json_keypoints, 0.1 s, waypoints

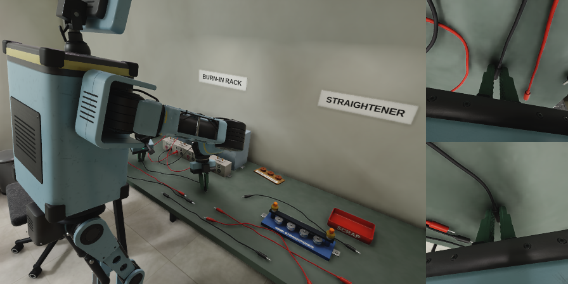R 392 -234 15, -15 -27 -95, 88 -48 0, 11. L 350 191 15, 11 34 -93, -95 31 0, 11. Base. Camera -321 -797 641, 73 55 -40, 62 -78 7
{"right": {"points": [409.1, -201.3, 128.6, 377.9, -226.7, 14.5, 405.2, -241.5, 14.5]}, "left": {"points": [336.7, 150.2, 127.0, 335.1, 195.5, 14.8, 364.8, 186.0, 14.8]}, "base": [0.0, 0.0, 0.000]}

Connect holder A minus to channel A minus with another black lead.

{"right": {"points": [409.9, -201.6, 128.6, 383.1, -229.2, 14.4, 400.8, -239.0, 14.4]}, "left": {"points": [339.1, 150.1, 125.9, 343.4, 193.1, 13.5, 362.4, 187.0, 13.7]}, "base": [0.6, 0.0, 0.000]}
